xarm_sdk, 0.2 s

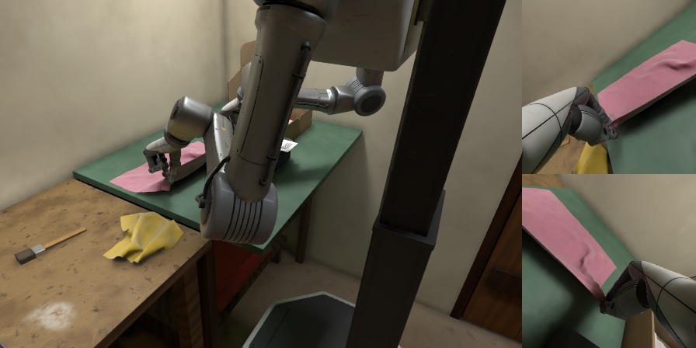R 465 -174 872, -10 -18 -98, 100 -1 -9, 0, tips 17 43 135, 18 58 136, 7 49 67, -11 46 60. L 479 138 863, 0 0 -100, -100 0 0, 0, tips 17 -44 135, 18 -55 136, 7 -49 68, -11 -47 60. Base. Camera -127 728 1350, 41 -76 -50, -87 -49 3
right.set_servo_cartesian([465.0, -174.4, 871.7, -174.5, 10.1, 90.4])
right.set_gripper_position(0)
right.move_thumb(17.2, 43.0, 135.2)
right.move_index(17.6, 58.1, 136.4)
right.move_middle(7.1, 48.9, 67.5)
right.move_ring(-10.9, 46.3, 60.0)
left.set_servo_cartesian([478.9, 138.2, 863.0, -179.8, -0.2, -89.9])
left.set_gripper_position(0)
left.move_thumb(17.4, -43.9, 135.0)
left.move_index(18.3, -55.4, 135.7)
left.move_middle(6.8, -48.9, 67.6)
left.move_ring(-10.8, -47.1, 60.1)
base.move(0.0, 0.0, 0.0)

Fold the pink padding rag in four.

right.set_servo_cartesian([465.0, -174.3, 872.3, -174.5, 10.1, 90.4])
right.move_thumb(20.7, 74.5, 120.7)
right.move_index(23.9, 25.3, 119.9)
right.move_middle(7.1, 48.9, 67.4)
left.set_servo_cartesian([478.9, 138.4, 863.6, -179.8, -0.2, -89.8])
left.move_thumb(21.3, -75.1, 120.8)
left.move_index(23.5, -26.5, 121.2)
left.move_middle(6.8, -48.1, 68.2)
